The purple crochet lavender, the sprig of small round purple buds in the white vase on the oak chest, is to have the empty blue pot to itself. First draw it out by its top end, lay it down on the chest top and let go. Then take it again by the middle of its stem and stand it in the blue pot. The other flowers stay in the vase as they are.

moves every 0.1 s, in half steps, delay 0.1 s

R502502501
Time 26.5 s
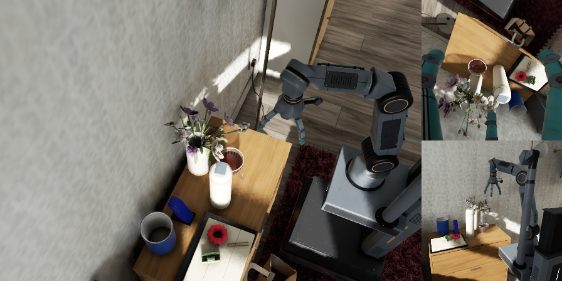C560 R558785436500600500460500409142t500418647i571541647m429541647e633747437

R502498501
R502486501e497484500
R502468501e497466500
R502450501e497452500
R502438501e494448501
R500442503e494448501
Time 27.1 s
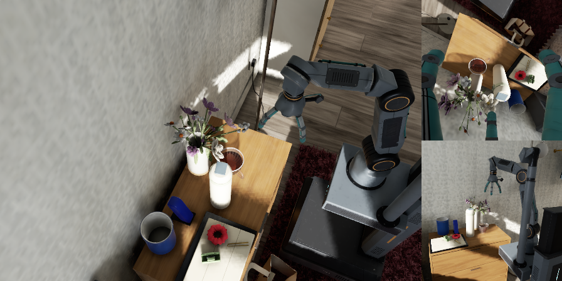C560 R558781436500600500460500409142t500418647i571541647m429541647e633743437

R500444503e496448499
R502450501e497446500
R502448501e498446499
R502448501e498446499
R502452501e500446500
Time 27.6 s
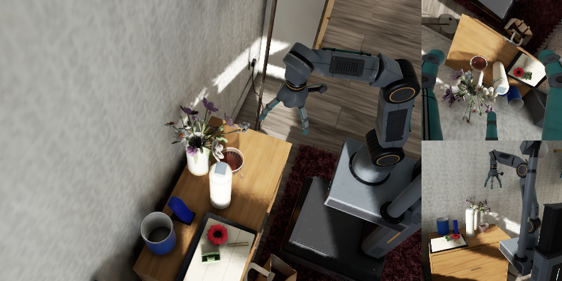C560 R558768436500600500460500409142t500418647i571541647m429541647e632730437

R502464501e503446500
hold
hold
hold
hold
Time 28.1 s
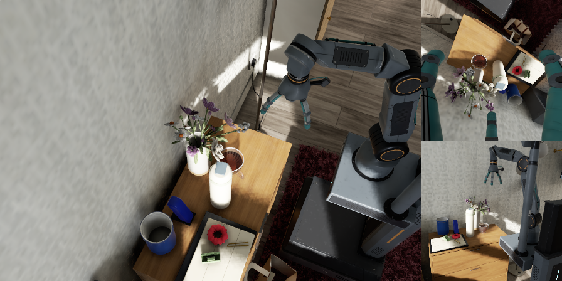C560 R558762436500600500460500409142t500418647i571541647m429541647e633723437

R480518493498508506500t500502500i498499500m502499500
R460534483496518512500t500512500i490494500m510494500
R442548471492528517500i490494500
R434552465490534523500t500510500i491495500m509495500
R430550463488538526500t500507499i491495499m509495499
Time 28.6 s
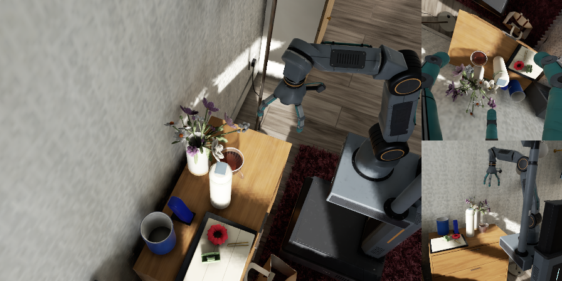C560 R551767433494600498451496413126t500429647i561535647m439535647e631724437

R430546463490540527500t500506500i491495500m509495500
R432540464488542529500t500505500i491495500m509495500
R436534465488542529500t500506500i490494500m510494500
R440530467488542529500t500507500i490494500m510494500
R441528469488542529500t500508500i490494500m510494500
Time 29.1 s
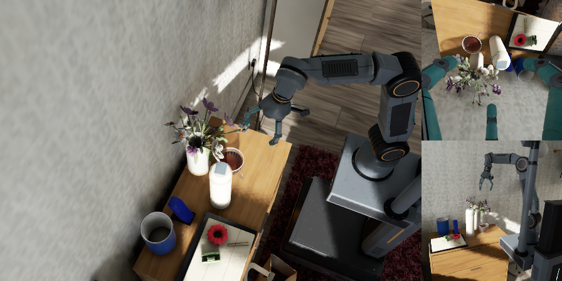C560 R538774426477597496433481428103t500437647i550529647m450529647e630724436

R443526470488542529500t500508500i490494500m510494500
R443526473490540527500t500508500i495498500m509495500
R448526473490540527500t500508500i496498500m504498500
R448524476490540527500t500508500i496498500m503498500
R451524476488542529500t500500499i498499500m502499500
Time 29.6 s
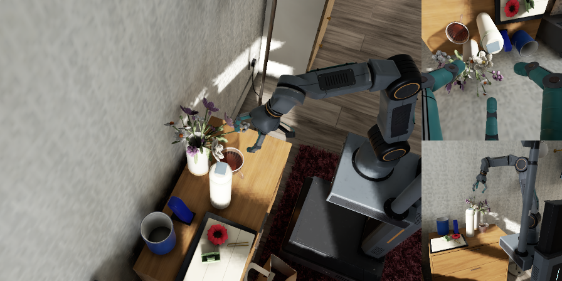C560 R526780420459591499420464452076t500449647i539523647m463521647e629725433

R451522478488542529500t500509499i486492497m514492497
R453524480488540529500t500505500i499499500m501500500
R452524481490540527500
R453526482490540527500t500502500
R455526484490540527500t500501500
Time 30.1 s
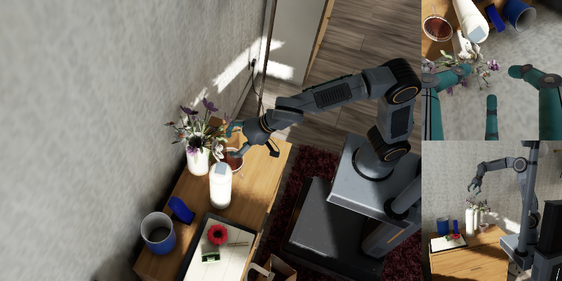C560 R515784416443582507419446479062t500458646i533519646m468519646e627725430

R457528488490540527500
R457530490488540526500
R458532496488540526500
R460536500490540527500
R462540504490542527500
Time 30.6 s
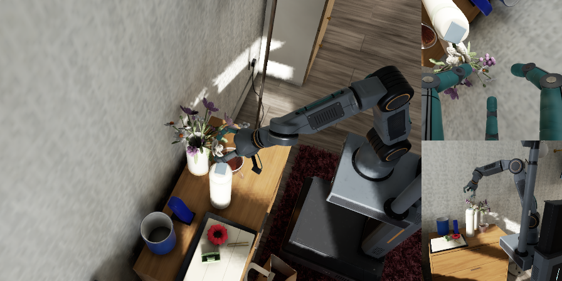C560 R504790414432571521429430507066t500459646i535520647m465521647e619729425

R464546508488542529500
R465554516488542529500
R466560525490540527500
R473560530492534524500
R482556531493528520500
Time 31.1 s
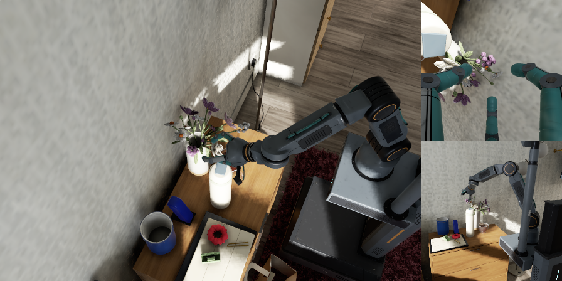C560 R497799417429560537449420530066t500459646i535520647m465521647e609734420

R490540523495518514500
R496522515
hold
hold
hold
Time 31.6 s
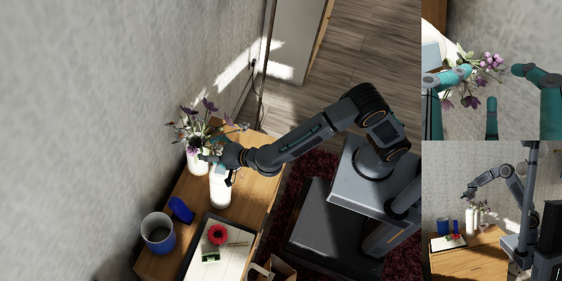C560 R495805421428555542458417537066t500459646i535520647m465521647e606737419

hold
hold
R502502504
hold
R504502505
R503502502
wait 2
R484514511
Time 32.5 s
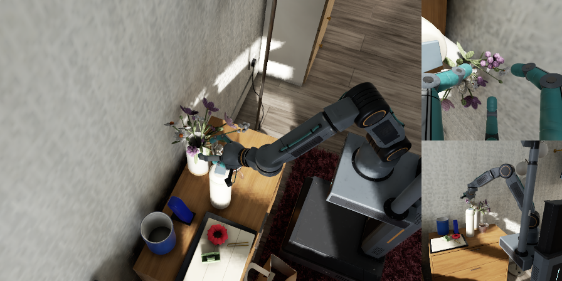C560 R495805421428555542458417537066t500459646i535520647m465521647e606736419

R467526520
R449540532
R441546536
R443546533
R450540530
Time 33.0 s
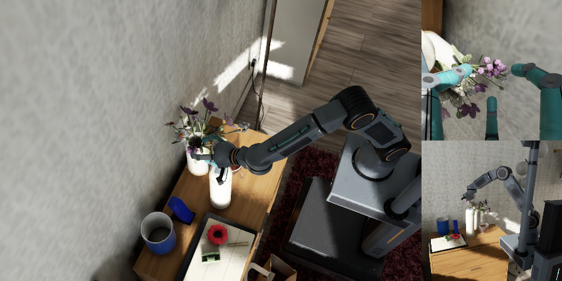C560 R486812426429556543458417537066t500459646i535520647m465521647e598742420

R459532524
R469526522
R479518514
R491510508
hold
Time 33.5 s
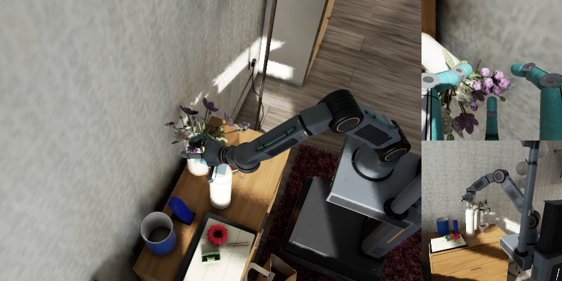C560 R479817430428556542458417537066t500459646i535520647m465521647e592747421

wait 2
Rt500505500i495497500m504497500
hold
Rm505497500
Rt500505500i495497500m505497500
Ri495497500m505497500
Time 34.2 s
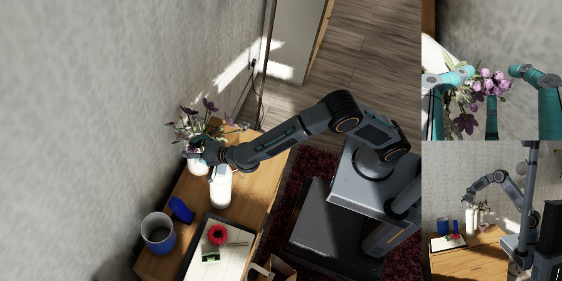C560 R479817430428555542458417537057t500463646i531518647m468518647e592747421

Rt500504500i495497500m505497500
Rt500504500i495497500m505497500
Rt500504500i495497500m505497500
Rt500504500i495497500m505497500
Rt500502500i495497500m505497500
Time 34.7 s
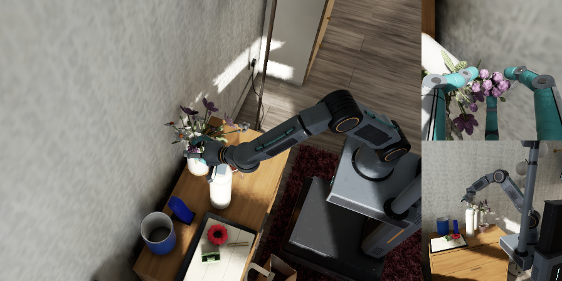C560 R479817430428555542458417537041t500470646i524514647m476514647e592747421

Rt500499500i495497500m505497500
Rt500502500i497498499m503498499
Rt500506499i493496497m507496497
Rt500507498i492496496m507496496
hold
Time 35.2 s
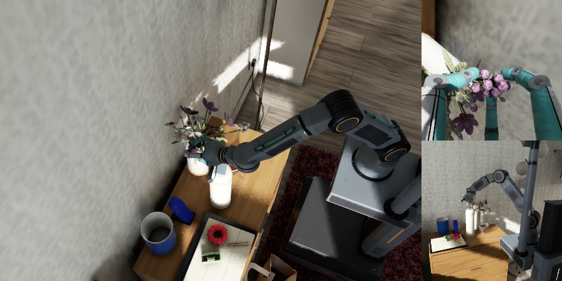C560 R479817430428555542458417537037t500471647i522512647m478512647e592747421

Rt500505498i493497497
Rm507496497
hold
Rm507497497
hold
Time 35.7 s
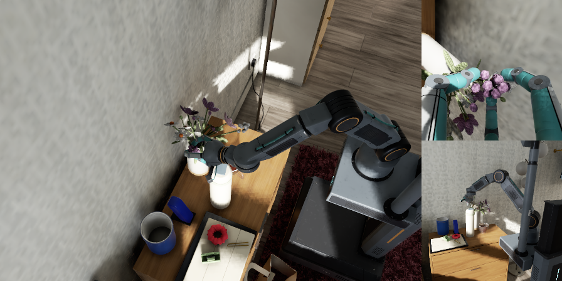C560 R479817430428555542458417537035t500472646i521512646m478512646e592747421

R502498501
R502486497
R502472494
R503458490
R502448487
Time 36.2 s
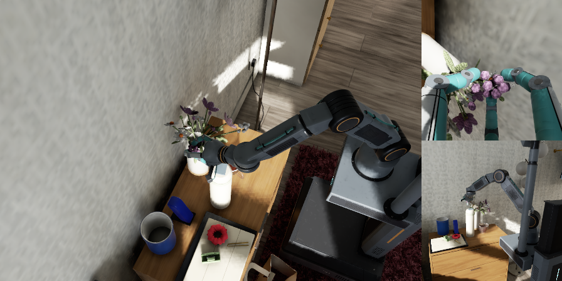C560 R479815429428555542458417537035t500472646i521512646m479512646e593746421

R502438484
R500428483
R502420481
R501410478
R502400474m507498498
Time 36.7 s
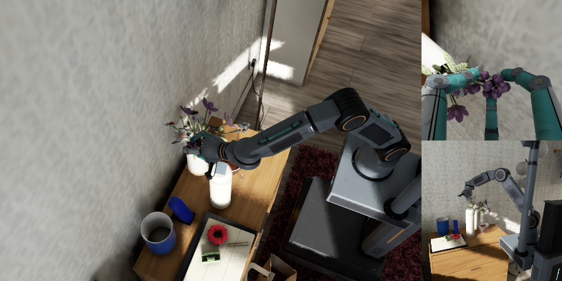C560 R479803426428556542458417537035t500472646i521512646m479512646e596743420

R502394474
R502392471
R502390471
R502390471
R500390473
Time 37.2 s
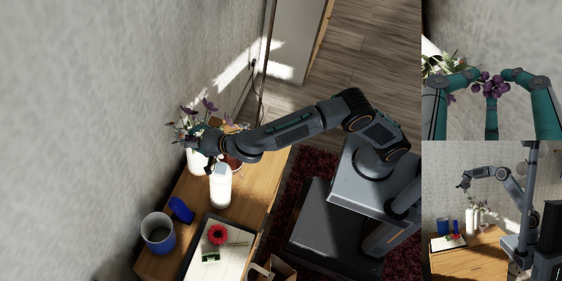C560 R479781420428556542458417537034t500472646i521512646m479512646e598742419

R502392474
R502398474
R501414478
R502436484
R502464491
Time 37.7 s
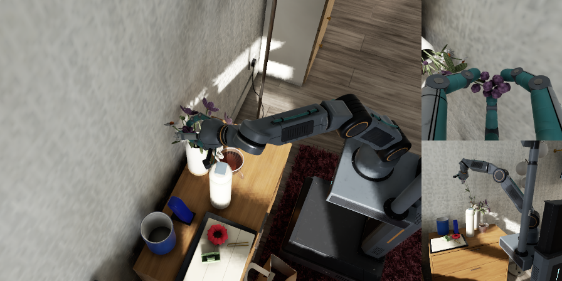C560 R479758414429556542458417537034t500472646i521512646m479512646e594747414

hold
hold
R503498502
hold
Ri495498499m505499499
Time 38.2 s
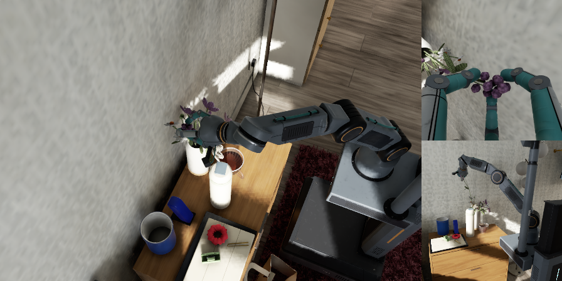C560 R479755413428556542458417537034t500472646i521512646m479512646e593748413

R500496493495500504500t500503499i497498499m504500499
R498486473487498508500
R497476458474498511500t500502499i496497498
R503468452462500511500
R515464466454504508500
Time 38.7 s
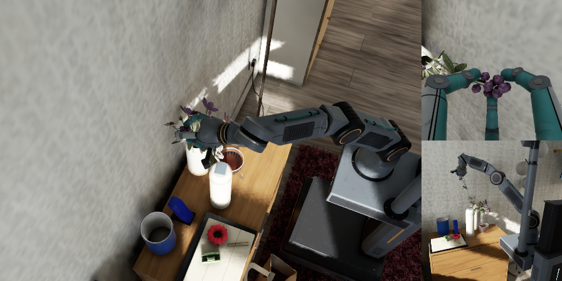C560 R478752407426557536462420546034t500473646i521512646m480513646e591750412

R530466487450506503500
R543474510450510497500t500503499i495498498m505498498
R554480531452512491500t500502500i496498499m504499499
R563490549454516485500
R569500564456518482500t500503499m505498498
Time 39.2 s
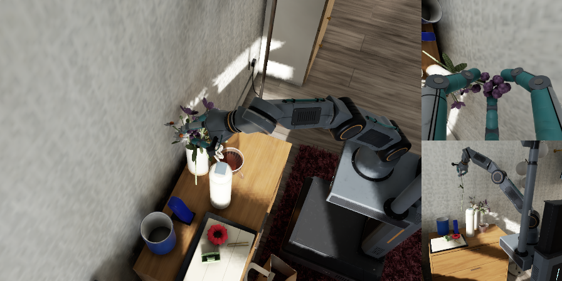C560 R485746408429567520465441573034t500472646i521512646m480513646e594745417

R573508572458520479500t500502499m504499498
R574516578460522477500t500503499i495498498m505498498
R573524582462524474500i494497498
R574532585463526472500t500504499
R573538587466528472500
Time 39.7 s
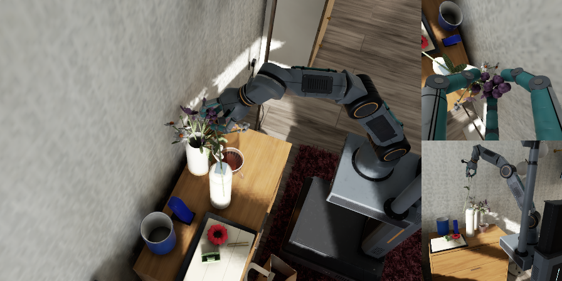C560 R498749421440580510470467589034t500473646i521512646m480512646e603737427

R573544587468528473500m506498499
R569550584468530473500
R567554585469530472500m506498498
R565560583469532472500
R562564581472532471500
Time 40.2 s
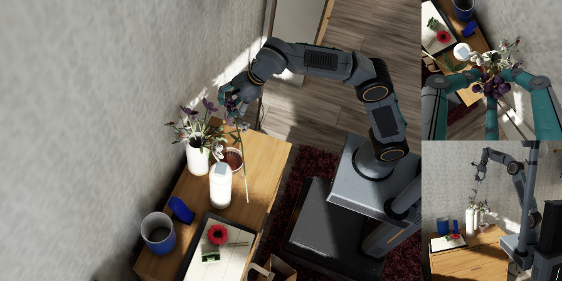C560 R513758438457590500486493599033t500473646i520512646m480512647e612731437

R561570578472532471500
R558572576472532471500
R555576573472532471500
R552580571474532471500
R550586570474532471500
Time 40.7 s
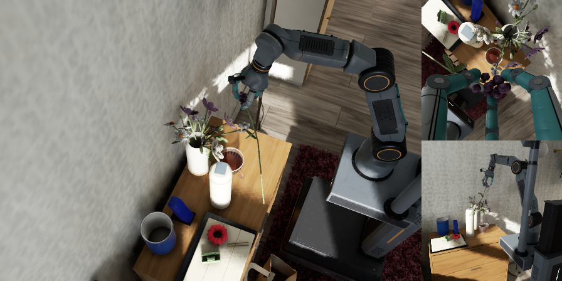C560 R526774454476596487512516598033t500473646i521512646m480512646e617729446

R548590566474532471500
R547594565473530470500
R545596561474530468500
R543600560474530468500
R540606557474530468500
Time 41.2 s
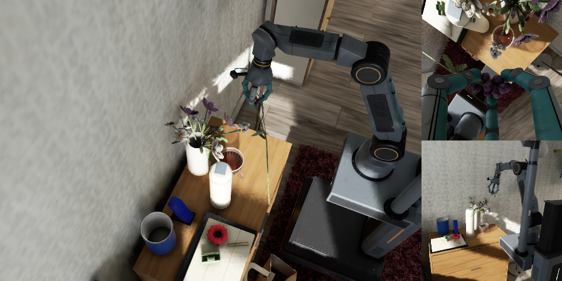C560 R536793466492596473537528589033t500473646i520512646m480512646e614732454

R539612554473528470500
R536618552472528467500
R536624549474524468500
R532630547477522468500
R530634543480516467500t500501499i496498498m503499499
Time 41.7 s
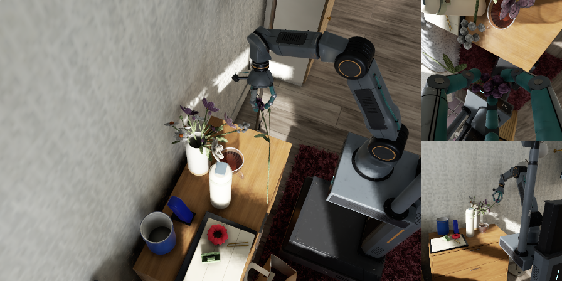C560 R543816476506589455559533574033t500473646i520512646m480512646e605740467

R528638539481514468500
R525642536483510470500
R523644532483510472500
R521644528484508475500t500502500i497498499
R518646523485508476500
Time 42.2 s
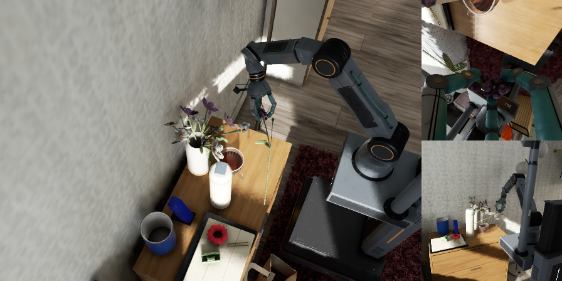C560 R548841482519581444570529565033t500473645i520512646m480512646e595753478

R516646519486506479500
R512648517487506480500
R510648513489504482500
R510646510489504484500
R508638506491502488500t500503499i496498499m504499499
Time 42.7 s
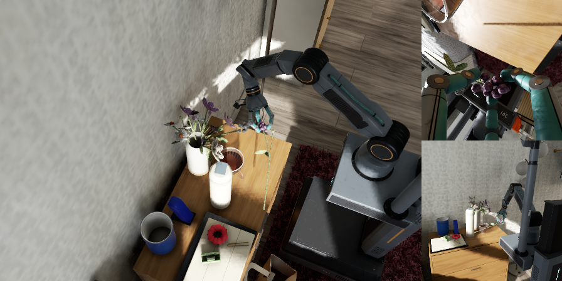C560 R551873486528570434577524559033t500473646i520512646m480512646e583781491

R505624504i495497499
R503604500498500496500t500504499i495497498m505498498
R501584498
R501560498
Rt500501499i497498499m503499499
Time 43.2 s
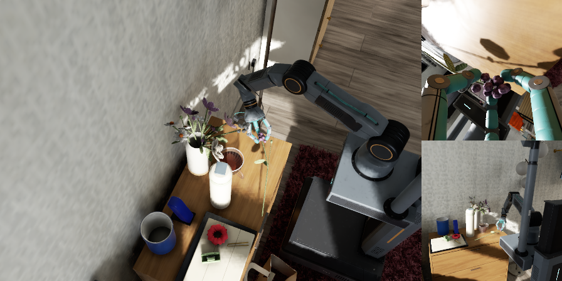C560 R552893486531567432578523558033t500474646i520512646m480512646e579797495

hold
hold
hold
hold
Rt500502500
hold
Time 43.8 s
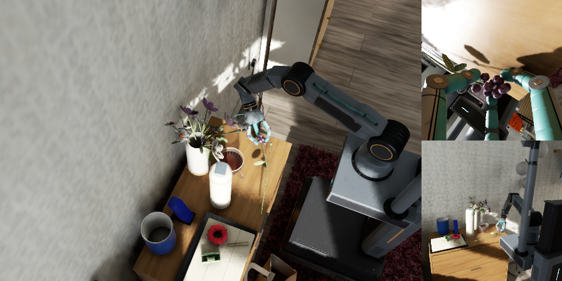C560 R552895486530567433578523558033t500473645i520512646m480512646e578800495

hold
R501500498
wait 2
R501500498t500501500i498499500m501500500
R501498498t500500499i499500500m501500500
R501496498t500498500i502501500m498501500
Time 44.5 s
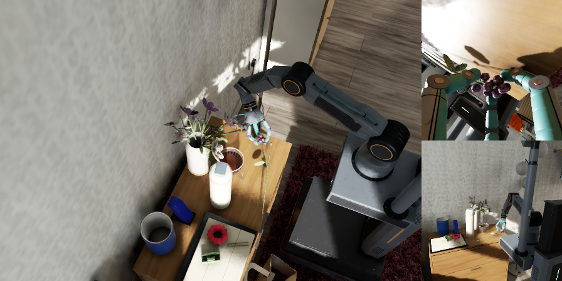C560 R552895486530567433578523558033t500473646i521512646m480512646e578800495

R501494498t500496500i504502500m496502500
R502494501t500489501i512507500m488507500
R502494501t500487501i514508500m486508500
R502494501t500491501
Rt500496500
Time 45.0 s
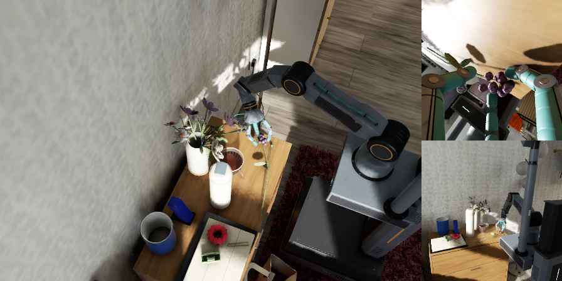C560 R551894486530567433578523558059t500461647i532518647m469519647e579798495

R501496498t500499500
R500494503m499500500
R494480515
R486464532502502501500
R480444543506510499500
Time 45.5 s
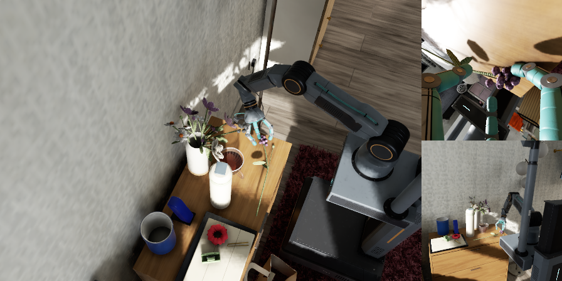C560 R551892487531567433578523558066t500459647i536520647m465521647e579798495

R480432543512522497500
R487434520518532496500
R497446490522538497500
R507462458524540495500
R513474435526542495500
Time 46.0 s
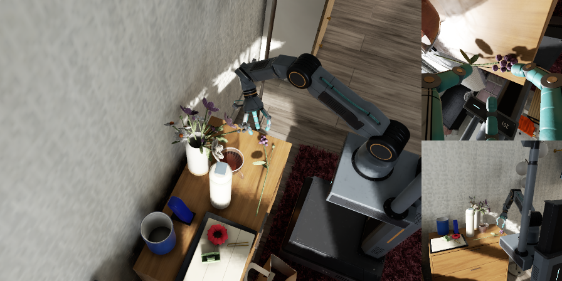C560 R548880492520574435588516545066t500459647i536520647m465521647e584783494

R518484419526542495500
R523490410526542495500
R525498399525542494500
R527504393525542494500
R528510389525542494500
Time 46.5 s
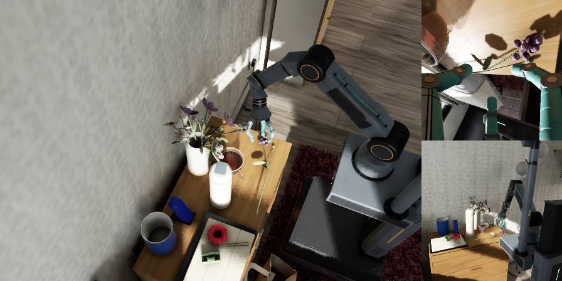C560 R551877475506584446598506519066t500459647i536520647m465521647e588763481

R528514389525540496500
R525518389525540496500
R525522394525540496500
R519522412524536495500
R515520434518530496500
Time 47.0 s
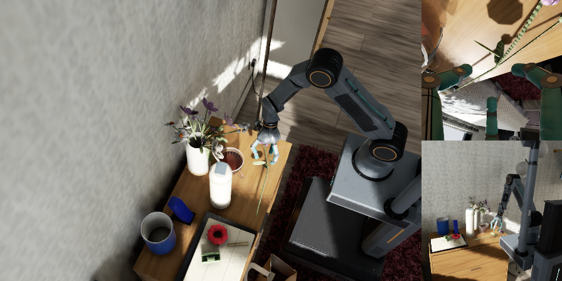C560 R554880455497591459600501494066t500459647i536520647m465521647e589754467

R509514462
R506508482506510499500
hold
hold
hold
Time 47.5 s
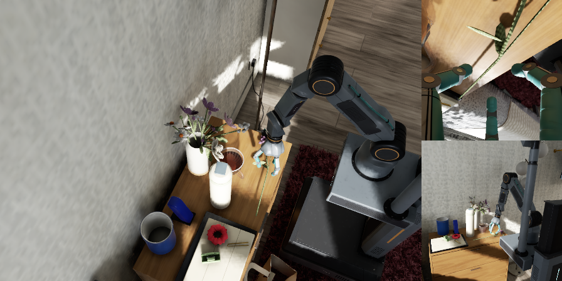C560 R556883446493594468598500480066t500459647i536520647m465521647e588751458

hold
R501518498496506502500t500512500i490494500m510494500
R501532498493514502500
R502544497492518501500t500512500i489494500m510494500
R501548496492516501500i495498500m504497500
R500544493494512501500t500504500i495498500m504498500
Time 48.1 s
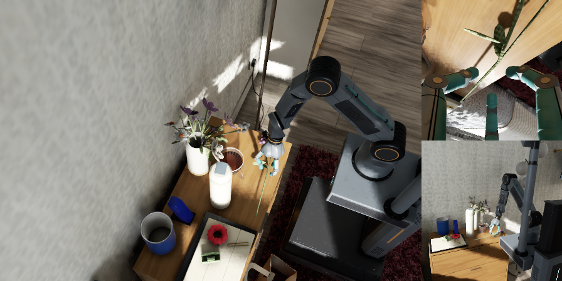C560 R556887446491593465597500474043t500472647i526515647m474515647e584756461

R499540492t500502499i498499499m502499499
R499532492499504502500t500505498i493496498m507496498
R499526492t500502499i498499499m502499499
Rt500504499i495497498m505497498
Rt500497501i502501501m498501501
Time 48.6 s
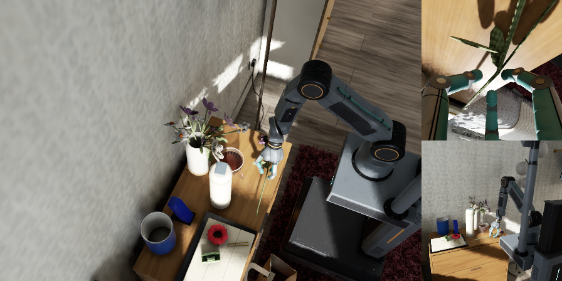C560 R556894444489593464595500470032t500476645i521512645m479512645e580761461

Rt500501500i498498500m502499500
Rt500502499i496497499m504498499
Rt500501500i500499500m501500500
Rt500498501i503502501m498501501
Rt500501502i499500502m501499502
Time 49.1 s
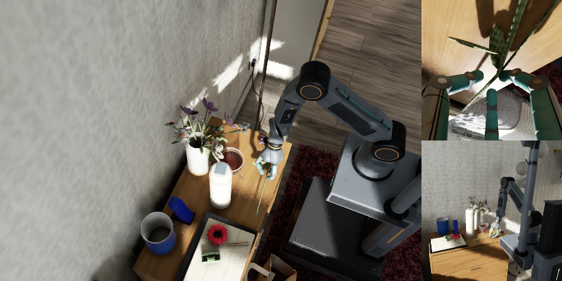C560 R555895444488593464595500470026t500478645i518510645m482511645e580761461

R503502500i498499501
Rt500504501
Rt500505500i496498500m504498500
R503502500t500506500i496498500m505497500
Rt500506500i496498500
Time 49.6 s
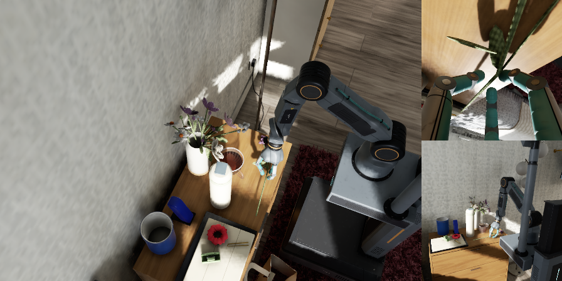C560 R556895444488592464595500470022t500481647i517510647m484509647e580761461

Rt500506500i496497500m505497500
Rt500506500i496498500m505497500
Rt500506500i496498500m505497500
Rt500501500i496498500m501500500
Rt500500499i496497500
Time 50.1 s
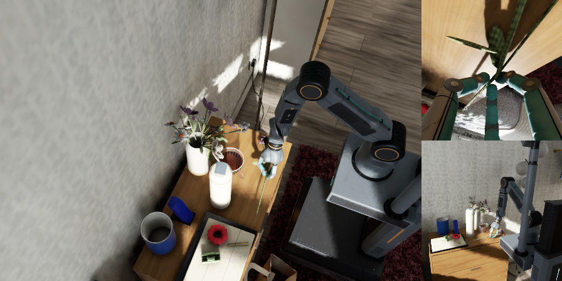C560 R556895444488592464595500470010t500488648i512507647m489507648e580761461

Rt500504498i499499499m503497498
Rt500510496i494496496m510493495
Rt500514494i489493492m516490491
Rt500516492i485491490m517489489
Ri487491491m515489490
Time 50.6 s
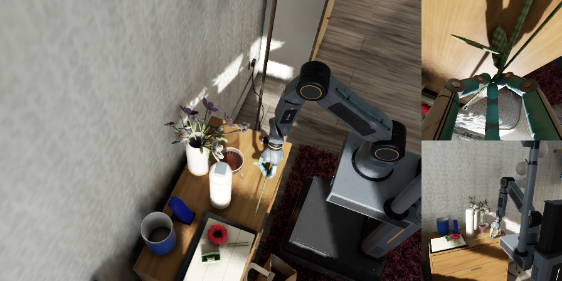C560 R556895444488592464595500470004t500490647i508506646m492506646e580761461

hold
Rt500510495i495495497m509491494
R503496502
R514474515m508490494
R526446529i494494496
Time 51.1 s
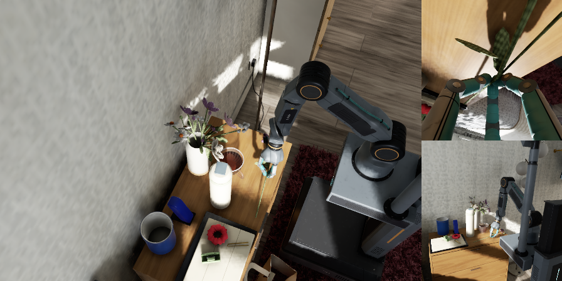C560 R556894444488592464595500470002t500491647i507505645m493506646e581760461

R538416543
R544394551502498501500
R544380551505494504500t500512494i493493495m510490493
R541374548510488507500t500513493i491492494m512489492
R533368540514482511500t500515492i490491493m513488490
